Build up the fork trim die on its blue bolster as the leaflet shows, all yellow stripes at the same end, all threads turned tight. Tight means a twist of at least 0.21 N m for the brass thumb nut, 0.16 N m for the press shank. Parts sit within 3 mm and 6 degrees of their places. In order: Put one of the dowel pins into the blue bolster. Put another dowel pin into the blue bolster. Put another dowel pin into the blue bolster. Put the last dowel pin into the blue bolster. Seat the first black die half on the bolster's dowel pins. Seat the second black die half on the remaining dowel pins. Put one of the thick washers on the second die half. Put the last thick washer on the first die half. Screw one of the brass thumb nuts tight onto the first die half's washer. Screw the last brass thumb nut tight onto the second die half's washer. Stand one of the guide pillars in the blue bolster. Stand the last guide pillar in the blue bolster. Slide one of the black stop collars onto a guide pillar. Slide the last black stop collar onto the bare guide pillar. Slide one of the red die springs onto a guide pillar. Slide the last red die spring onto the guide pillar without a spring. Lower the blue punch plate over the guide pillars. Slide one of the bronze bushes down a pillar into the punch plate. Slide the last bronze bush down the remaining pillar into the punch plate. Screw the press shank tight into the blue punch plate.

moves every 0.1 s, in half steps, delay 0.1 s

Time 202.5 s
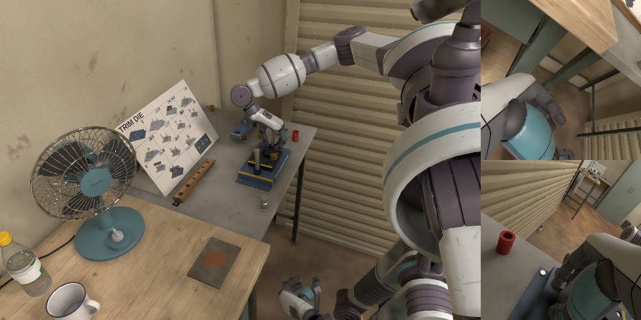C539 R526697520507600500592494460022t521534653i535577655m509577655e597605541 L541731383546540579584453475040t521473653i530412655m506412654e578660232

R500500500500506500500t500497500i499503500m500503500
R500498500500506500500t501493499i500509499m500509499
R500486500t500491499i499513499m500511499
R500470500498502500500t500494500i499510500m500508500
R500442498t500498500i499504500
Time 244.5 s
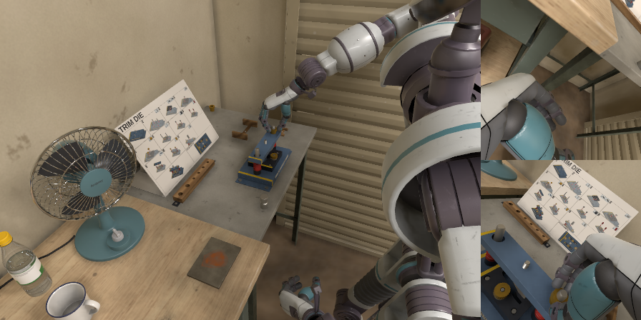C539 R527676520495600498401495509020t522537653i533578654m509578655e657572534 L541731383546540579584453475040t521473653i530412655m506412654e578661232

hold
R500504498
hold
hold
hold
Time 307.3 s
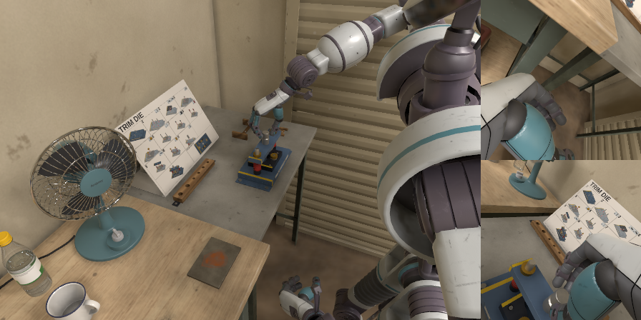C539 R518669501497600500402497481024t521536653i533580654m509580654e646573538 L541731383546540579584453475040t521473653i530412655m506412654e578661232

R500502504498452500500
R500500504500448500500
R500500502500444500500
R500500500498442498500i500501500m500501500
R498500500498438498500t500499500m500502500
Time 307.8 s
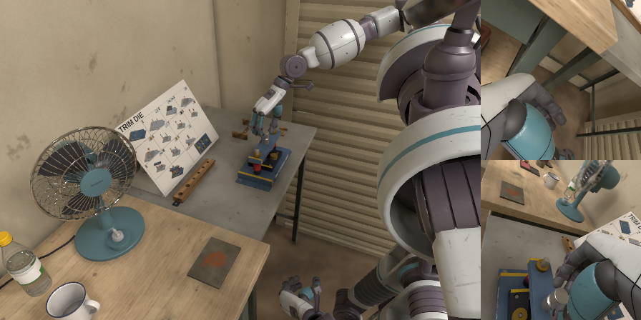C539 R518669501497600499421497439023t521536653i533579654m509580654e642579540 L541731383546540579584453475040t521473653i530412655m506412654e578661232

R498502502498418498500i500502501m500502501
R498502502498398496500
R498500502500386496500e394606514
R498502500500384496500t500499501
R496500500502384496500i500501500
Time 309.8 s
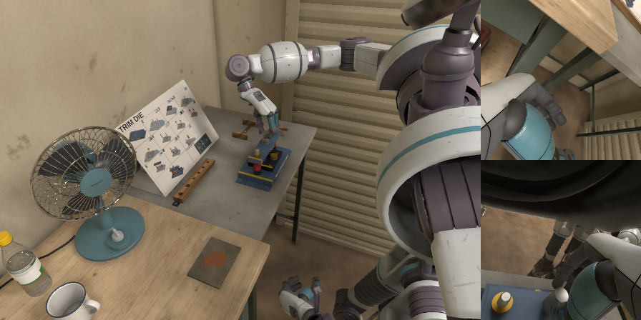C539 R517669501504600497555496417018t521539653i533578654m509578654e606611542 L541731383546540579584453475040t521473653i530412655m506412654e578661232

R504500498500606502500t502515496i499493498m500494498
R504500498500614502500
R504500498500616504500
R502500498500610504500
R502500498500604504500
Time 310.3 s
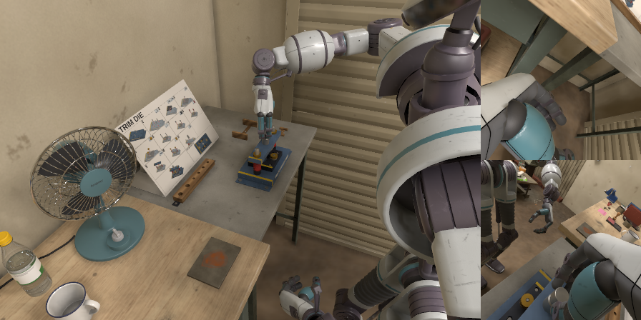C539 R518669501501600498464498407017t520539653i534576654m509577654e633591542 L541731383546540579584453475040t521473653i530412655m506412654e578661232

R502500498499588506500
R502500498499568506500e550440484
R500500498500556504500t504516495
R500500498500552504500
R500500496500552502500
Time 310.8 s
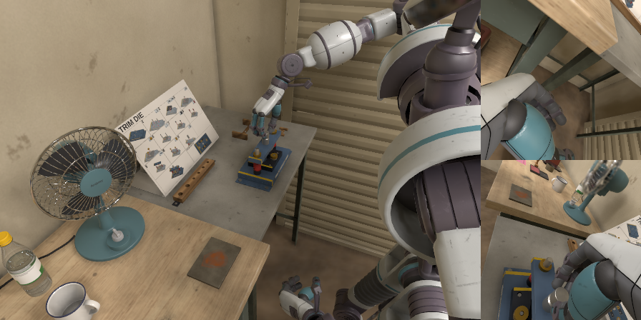C539 R518669501499600499414498449017t520539653i534577654m509577654e644576539 L541731383546540579584453475040t521473653i530412655m506412654e578661232

R500498496500550502500
R500500496500548502500
R500500496502548502500
R500500496502548502500
R498500496502552500500
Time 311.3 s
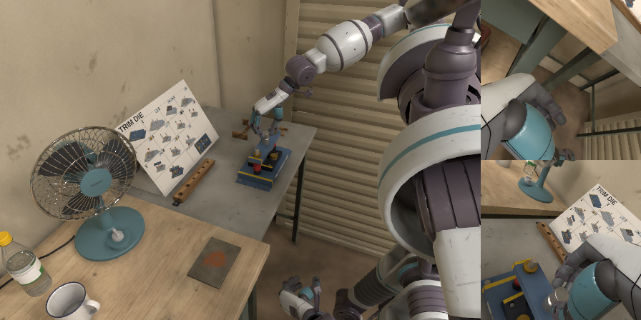C539 R518669501497600500400497491017t520540653i534577654m509578654e647573538 L541731383546540579584453475040t521473653i530412655m506412654e578661232

R498500498500560500500
R498500498502556502500t504515496m499493498
R498498498502532502500
hold
hold
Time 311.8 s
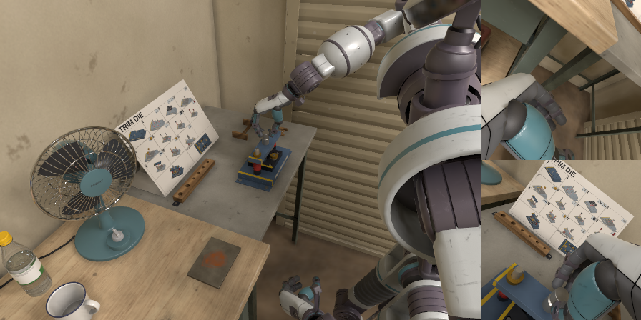C539 R518669501497600502405496530017t520539653i534577654m508577654e644577539 L541731383546540579584453475040t521473653i530412655m506412654e578661232

Rt504513497m500495498
R498500498500494500500t501505499i500498499m500498499
R498500498500488500500t499500500i500501500m500501500
R500500498500482498500t500500499
R500500498500466498500t500500499i500501500m500501500
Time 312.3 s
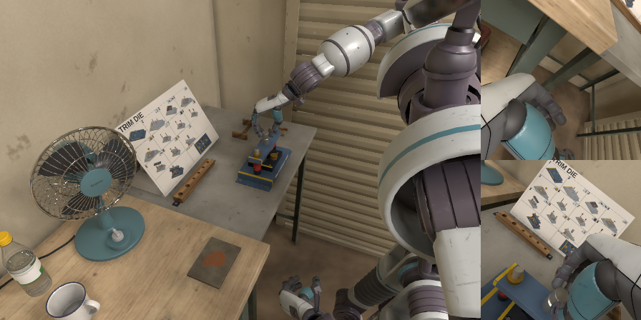C539 R518669501497600502403496525020t520538653i534578654m508578654e645577539 L541731383546540579584453475040t521473653i530412655m506412654e578661232

R500500500500448500500t500499500i500501500m500501500
R500500502498442500500t500498500i500502500m500502500
R500498502498448500500t500498500m500502500
R500498502498452500500
R500500504498452500500i500501500
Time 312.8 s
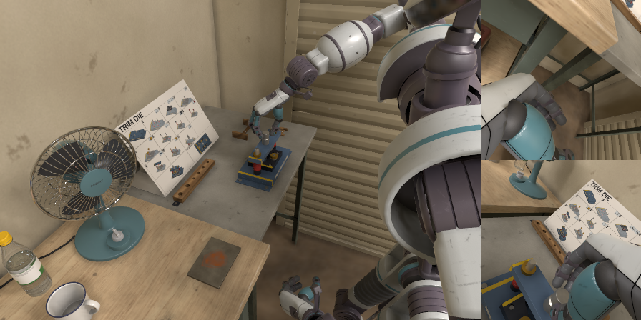C539 R518669501498600500402498482024t520535653i534580654m508581654e646573538 L541731383546540579584453475040t521473653i530412655m506412654e578661232

R500500504498452500500t501499500i500501500
R500502504500450500500i500501500m501501500
R498502502500446500500
R498500502498444500500i500501500
R498500502498440498500
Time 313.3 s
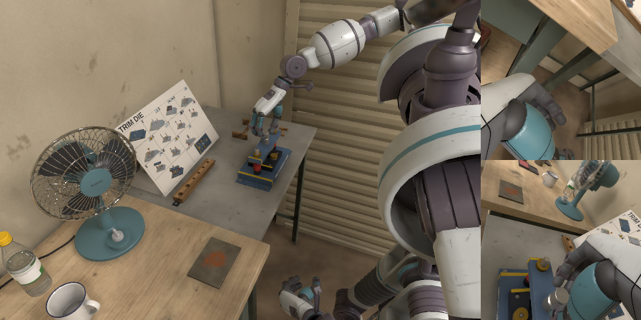C539 R518669501497600499420497440026t521534653i534581654m509582654e642579540 L541731383546540579584453475040t521473653i530412655m506412654e578661232

R498500502498424498500t500499501
R498502500498402496500
R498502502498388496500e400608514
R498502502500384496500
R496500502502384496500
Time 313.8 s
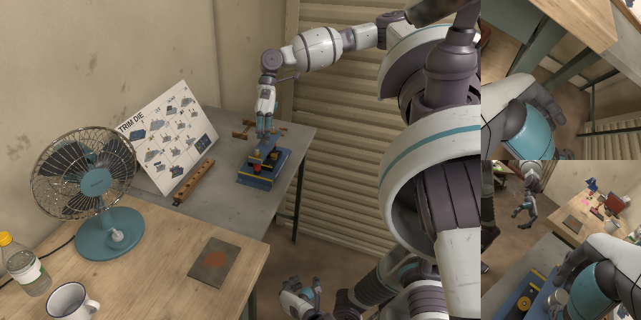C539 R518669501499600496488495401028t521533654i534582654m509582654e623600543 L541731383546540579584453475040t521473653i530412655m506412654e578661232

R496498500502386496500
R496498498503398494500
R498500498503414494500
R498500500505446495500
R500500502504476496500
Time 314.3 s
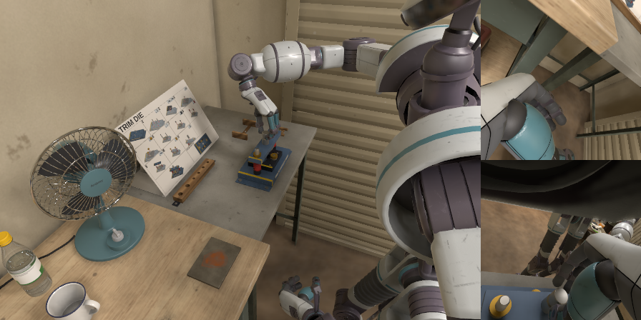C539 R517669501503600495569495428028t521533654i534582654m509582654e600615540 L541731383546540579584453475040t521473653i530412655m506412654e578661232

hold
hold
hold
hold
R500502500500504498500t500504500i500499501m500497500
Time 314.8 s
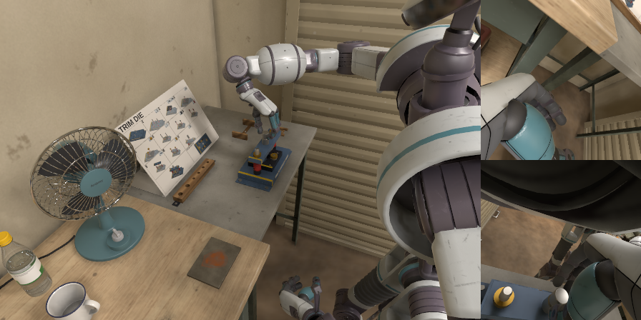C539 R517669501504600497572495431028t521533654i534582654m509582654e599616540 L541731383546540579584453475040t521473653i530412655m506412654e578661232

R500502500500506498500t500506500i500497501m500495500e504490502
R502500500500512500500i500496500e510488503
R500498502500520502500t501502500i500499500m499500500
R502500500500540500500t501507498i499498499m499498499
R502500500500564500500t502512496i499496498m500496497
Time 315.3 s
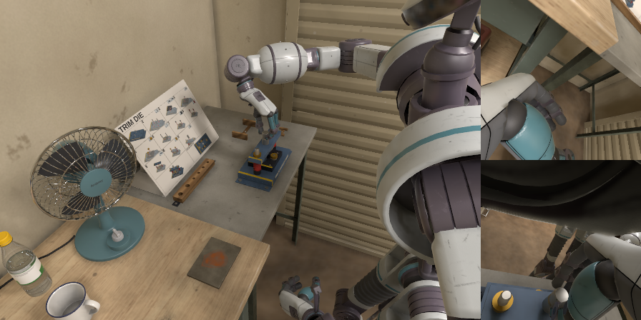C539 R517669501504600497560495420021t521538654i534579655m509579654e603613541 L541731383546540579584453475040t521473653i530412655m506412654e578661232

R504500500500588502500t502515495i499494498m500494497
R506500501500606502500i499494498
R506498499500614502500t502515496i499493499
R504498498500614504500i499493498m500495499
R502498498500610504500
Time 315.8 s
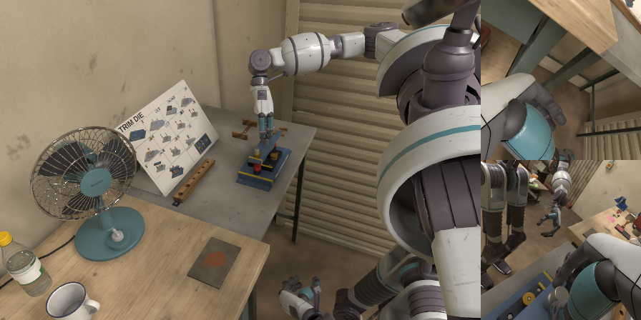C539 R518669501502600497474498403017t520539653i533578654m509577653e628597542 L541731383546540579584453475040t521473653i530412655m506412654e578661232

R502498498500604504500t503515496
R502498498500588504500
R502498496499568506500
R502498496500556504500e532454488
R500498496500552504500
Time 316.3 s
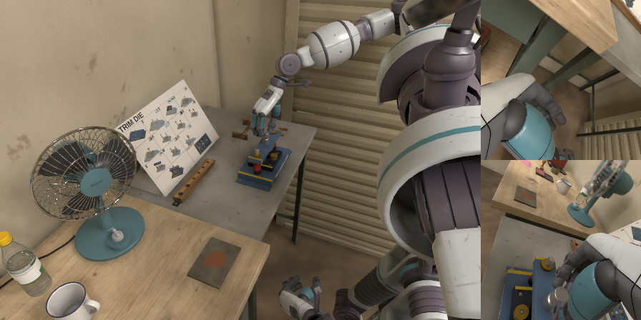C539 R518670502499600498416498445017t520540653i533578654m509577654e643577539 L541731383546540579584453475040t521473653i530412655m506412654e578661232

R500498496500550504500
R500498496502548502500
R500498496502548502500
R500498496500548502500e511504495
R498498496500548502500
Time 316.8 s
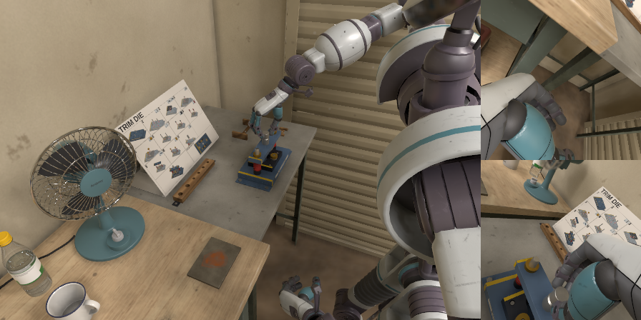C539 R518670502497600500400497491017t520540653i533578654m509577654e646573538 L541731383546540579584453475040t521473653i530412655m506412654e578661232

R498498496502552500500
R498500496502558500500
R496498496502556502500
R498498498502536502500t504514496m499494498
hold
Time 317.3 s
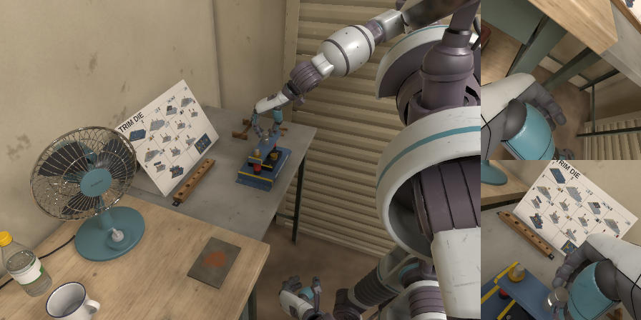C539 R518670501497600502405497530017t520540653i533578654m509577654e644578539 L541731383546540579584453475040t521473653i530412655m506412654e578661232

R498498498
hold
Rt502510497i499496499m500497498
R498498498500496500500t501502500i500499500m500499500
R498498498500492500500t500499500i500501500m500501500
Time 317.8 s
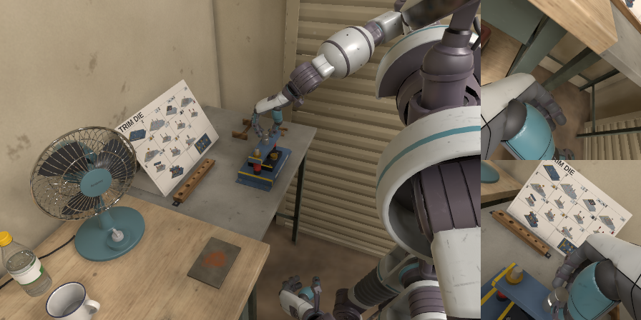C539 R518670501497600502405497530018t520539653i533578654m508577654e644578539 L541731383546540579584453475040t521473653i530412655m506412654e578661232

R498498498500488500500
R498498498500480500500i500501500m500501500
R500500498500462500500t501500500i500502500m500501500
R500500500498446500500t501498500i500503500m500503500
R500500502498444500500i500501500
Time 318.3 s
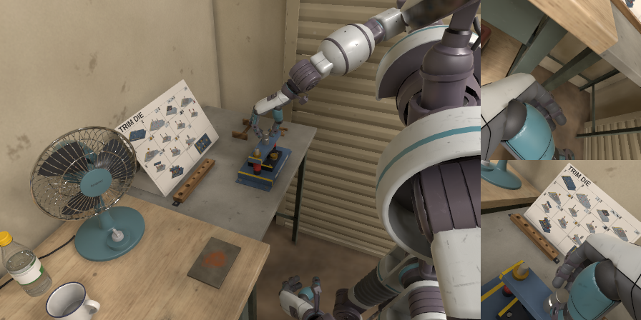C539 R518669501497600501400497503023t521537653i533581654m508580654e646575538 L541731383546540579584453475040t521473653i530412655m506412654e578661232

R500498504498448500500i500499500
R500500504500452500500t500499500i500499500
R500500502498452500500t500499500i500501500
R500500502498452500500m501501500
R498500502498448500500
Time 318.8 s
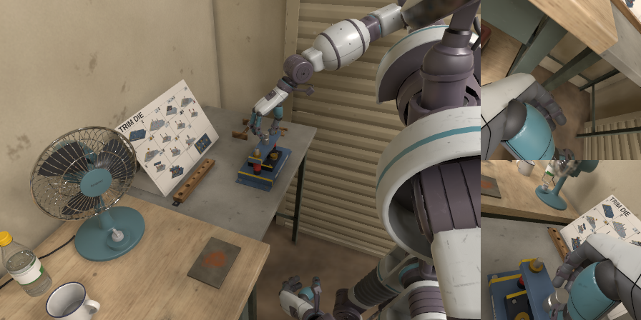C539 R518669501497600499409497459026t521535653i533581654m508582654e645574538 L541731383546540579584453475040t521473653i530412655m506412654e578661232

R498500502498446500500
R498502502498444498500
R500500502500438498500
R500500500500418498500
R498500502498398498500
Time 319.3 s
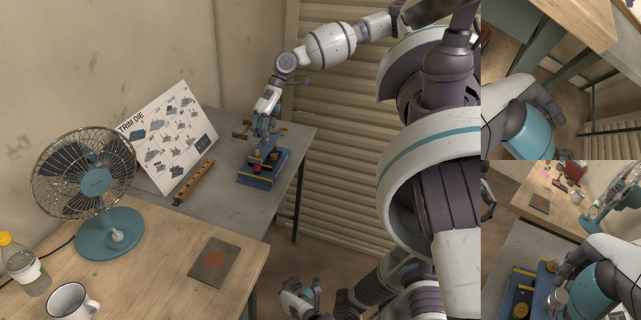C539 R518669501498600498445497417027t521534653i533582654m509582654e637585541 L541731383546540579584453475040t521473653i530412655m506412654e578661232

R496502502498388496500
R496502502500384496500
R496502500503384494500
R498500500503386494500e374584489
R496498500503400494500
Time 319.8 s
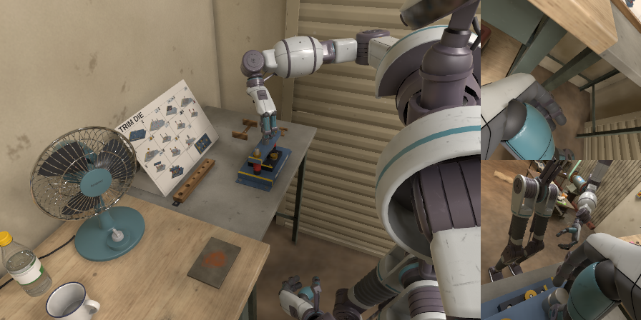C539 R518669501501600495542495409027t521534653i533582654m509582654e610611542 L541731383546540579584453475040t521473653i530412655m506412654e578661232

R496498500503420494500e417530490
R500502498505452495500
hold
hold
hold
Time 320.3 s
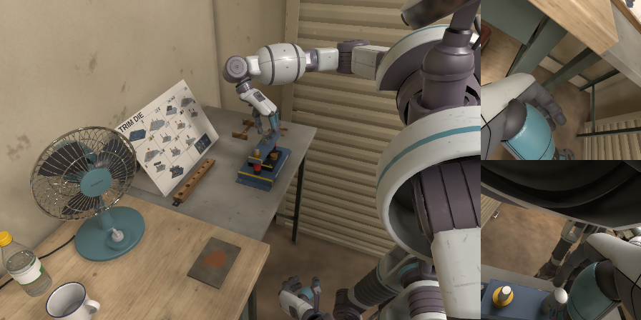C539 R517669501504600497572495431027t521534653i533582654m509582654e599615540 L541731383546540579584453475040t521473653i530412655m506412654e578661232

R500502502500502500500t500502500m500499500
R498502502500506500500t500505500i500497500m500496500
R500500502500512500500
R502500500500518500500i500497500m500496500
R504500500500538500500t500499500i500497501
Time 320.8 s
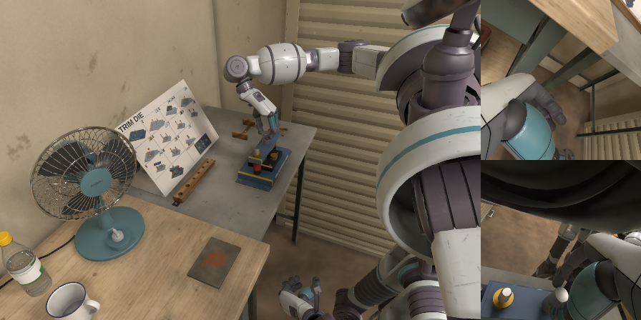C539 R517669501504600497564495424021t520537654i533579654m509578654e601615541 L541731383546540579584453475040t521473653i530412655m506412654e578661232

R502500500500560500500t501504499i500501500m500499500
R502500502500584500500t502511497i500498499m500498499
R504500500500600502500t503517496i499495498m499495498
R506498501500606502500t503517495i499494498m499494497
R506498499500608504500i499493498m500493497
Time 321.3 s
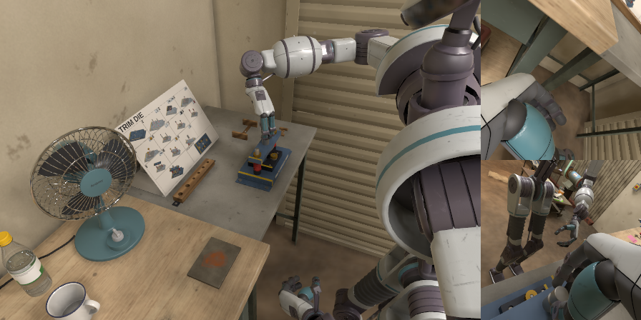C539 R518670502502600497489497401017t520540653i534579654m508577654e621603543 L541731384546540579584453475040t521473653i530412655m506412654e578661232

R502498498500608504500
R502498496500606504500
R502498496499590506500
R502498496499572506500m499494498
R500498496500562504500e540450487
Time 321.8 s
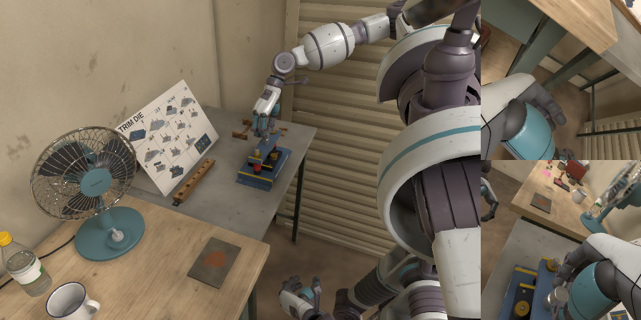C539 R518670502499600498425498434017t520540653i534578654m509577654e641580540 L541731383546540579584453475040t521473653i530412655m506412654e578661232

R500498496500558504500
R500498496500552504500
R500498496500548502500
R499498494500546502500
R499498494500546502500
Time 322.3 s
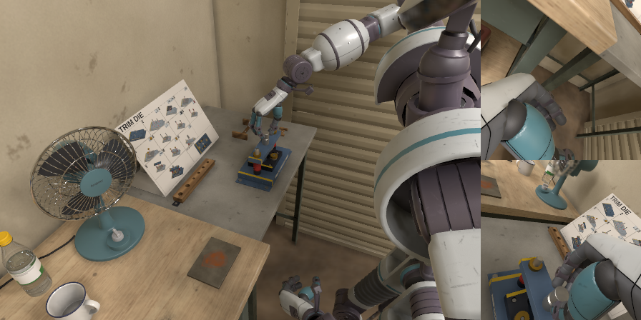C539 R518670502498600499403498475017t520540653i534578654m509577654e646573538 L541731383546540579584453475040t521473653i530412655m506412654e578662232

R500498496502550502500
R498498496502554500500
R496498496502548502500t505515496
R496498498502526502500
hold
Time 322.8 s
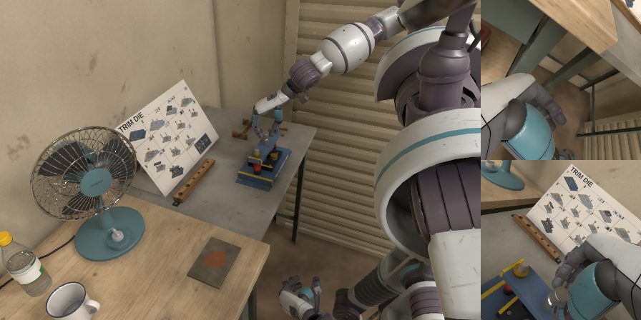C539 R518670502497600501401497514017t520540653i534578654m509577654e646575538 L541731383546540579584453475040t521473653i530412655m506412654e578662232

hold
R498498496500498500500t504514497m500495498
R498498496500494500500t501506498i499498499m500498499
R498498498500488500500t500500499i500501500m500501500
R498498498500482500500t500499500
R498498496500468500500i500501500m500501500
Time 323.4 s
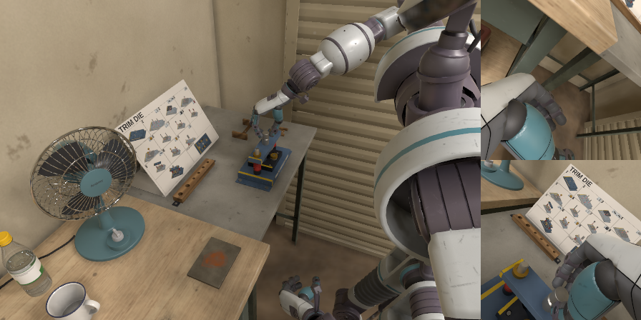C539 R518670501497600501400497506020t520537653i534579654m508578654e646574538 L541731383546540579584453475040t521473653i530412655m506412654e578662232

R500498498500456500500t501500500i500501500m500501500
R500500500500450500500t500499500i500503500m500502500
R500500502498452502500i500501500m500502500
R498500502498454500500m500502500
R500500504500454500500i500499500
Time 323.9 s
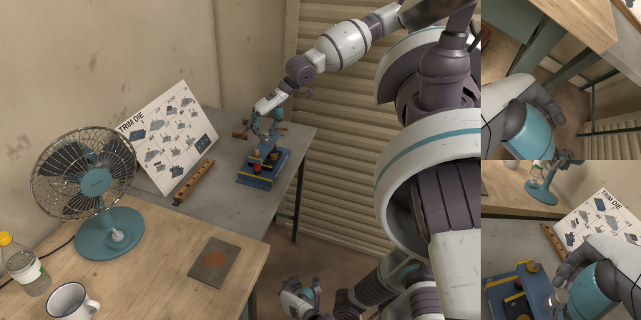C539 R518669501497600499406497466024t520536653i534581654m508581654e645572538 L541731383546540579584453475040t521473653i530412655m506412654e578662232

R498500502500452500500
R500500502498446500500m500499500
R500500500498438498500t500499500m500499500
R498500500498432498500m500500499
R498500502500420498500m500501500
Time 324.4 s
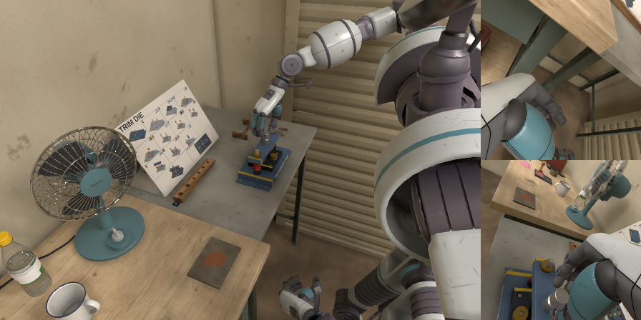C539 R518669501497600498430496429024t520535653i534580654m508581654e639582541 L541731383546540579584453475040t521473653i530412655m506412654e578662232

R498500502500408498500
R498502502500400498500
R498502502500400496500t501500500i500501500
R498500500503410494500t501500500
R498500500503428494500
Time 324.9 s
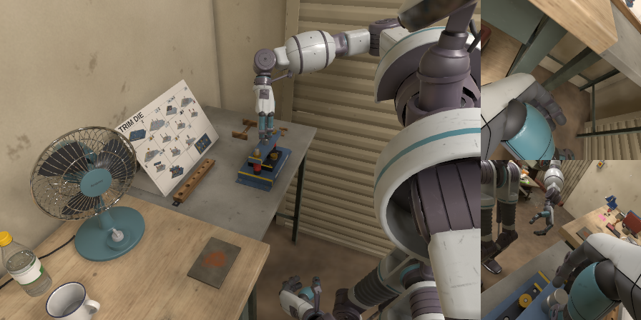C539 R518669501499600494505494400026t521534653i534581654m508582654e619606543 L541731383546540579584453475040t521473653i530412655m506412654e578662232

R498500500502458496500
hold
hold
hold
hold
